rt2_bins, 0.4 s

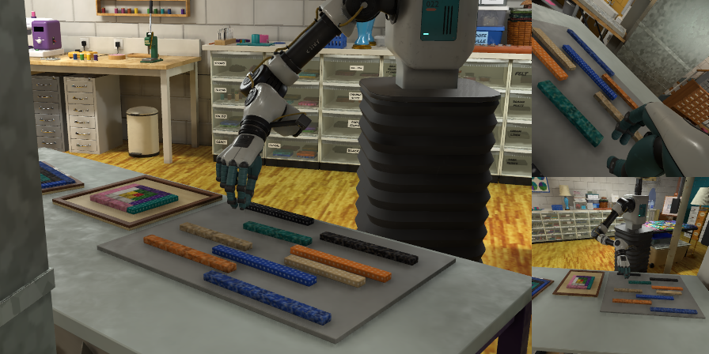R 428 -464 897, 16 -7 -98, 90 -40 18, 23, tips 15 28 124, 24 65 125, 7 66 125, -10 40 65, -21 39 59. Base. Camera 1732 -411 1316, -96 0 -27, -1 100 0

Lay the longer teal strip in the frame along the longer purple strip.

0 131 131 128 128 130 126 185 128 128 128 128 128 128 128 128 128 128 128 128 128 128 128 128 128 128
